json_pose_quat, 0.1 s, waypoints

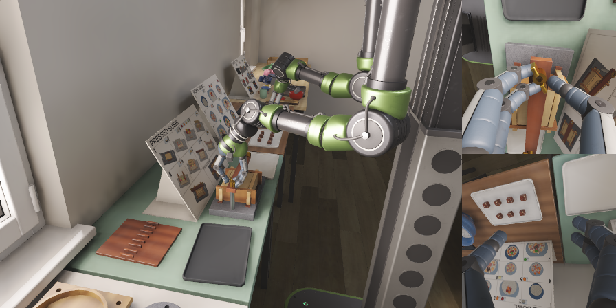R 379 -483 1010, 23 -19 -96, 12 98 -16, 87, tips 0 -53 146, 12 51 147, -12 51 147. L 426 57 920, 0 0 -100, 100 4 0, 11, tips 0 20 142, 12 -14 149, -12 -2 146. Base. Camera 186 951 1428, 24 -88 -41, -96 -27 0
{"right": {"position": [0.379, -0.483, 1.010], "rotation": [0.120, 0.052, 0.987, -0.090], "gripper": 0.087, "thumb": [0.000, -0.053, 0.146], "index": [0.012, 0.051, 0.147], "middle": [-0.012, 0.051, 0.147]}, "left": {"position": [0.426, 0.057, 0.920], "rotation": [0.000, 0.691, 0.723, -0.001], "gripper": 0.011, "thumb": [0.000, 0.020, 0.142], "index": [0.012, -0.014, 0.149], "middle": [-0.012, -0.002, 0.146]}, "base": [0.000, 0.000, 0.000]}

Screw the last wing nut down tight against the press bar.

{"right": {"position": [0.380, -0.482, 1.010], "rotation": [0.119, 0.052, 0.987, -0.090], "gripper": 0.126, "thumb": [0.000, -0.074, 0.145], "index": [0.012, 0.074, 0.147], "middle": [-0.012, 0.074, 0.147]}, "left": {"position": [0.426, 0.060, 0.918], "rotation": [-0.002, 0.687, 0.727, 0.001], "gripper": 0.021, "thumb": [0.000, 0.030, 0.144], "index": [0.012, -0.022, 0.147], "middle": [-0.012, -0.012, 0.145]}}
